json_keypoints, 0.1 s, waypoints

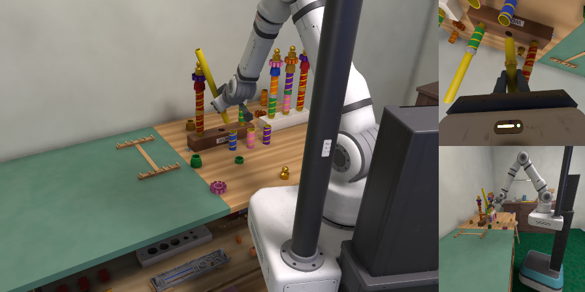R 619 221 975, 78 18 -60, -46 81 -36, 21. Base. Camera -639 410 1547, 85 -13 -50, -14 -99 1
{"arm": {"points": [525.5, 199.8, 1046.3, 628.7, 204.9, 982.0, 609.8, 237.8, 967.2]}, "base": [0.0, 0.0, 0.000]}

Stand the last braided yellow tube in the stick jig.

{"arm": {"points": [567.2, 179.9, 1030.2, 667.8, 170.0, 963.4, 662.1, 203.4, 958.6]}}
